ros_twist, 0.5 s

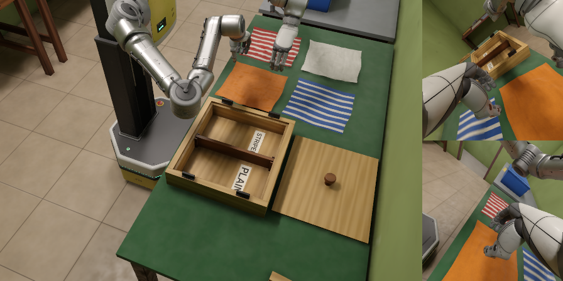R 446 16 133, 0 0 -100, 6 100 0, 46, tips 14 20 134, 25 82 135, 6 82 135, -11 82 131. L 622 -18 169, 1 0 -100, -2 100 0, 45, tips 14 -20 134, 25 -81 135, 6 -82 135, -11 -83 131. Base. Camera 797 -1169 1064, -23 59 -77, 93 38 1

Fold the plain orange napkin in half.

right_twist: {linear: {x: 0.001, y: -0.023, z: -0.090}, angular: {x: 0.00, y: 0.00, z: -0.02}}
right_gripper: {position: 0.046}
right_thumb: {thumb_x: 0.000, thumb_y: 0.000, thumb_z: 0.000}
right_index: {index_x: 0.000, index_y: 0.000, index_z: 0.000}
right_middle: {middle_x: 0.000, middle_y: 0.000, middle_z: 0.000}
right_ring: {ring_x: 0.000, ring_y: 0.000, ring_z: 0.000}
left_twist: {linear: {x: -0.030, y: 0.016, z: -0.129}, angular: {x: 0.01, y: 0.00, z: -0.14}}
left_gripper: {position: 0.046}
left_thumb: {thumb_x: 0.000, thumb_y: 0.000, thumb_z: 0.000}
left_index: {index_x: 0.000, index_y: 0.000, index_z: 0.000}
left_middle: {middle_x: 0.000, middle_y: 0.000, middle_z: 0.000}
left_ring: {ring_x: 0.000, ring_y: 0.000, ring_z: 0.000}
cmd_vel: {linear: {x: 0.000, y: 0.000}, angular: {z: 0.000}}
